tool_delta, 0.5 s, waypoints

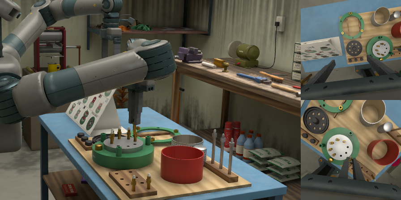R -39 461 1689, -1 100 -1, 81 0 -59, 14. L -155 321 2000, 0 100 0, 40 0 -92, 128. Base. Camera 646, 1 22 98, 100 -4 0

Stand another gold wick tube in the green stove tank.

R538475548500501500494 L500500500 B500500500
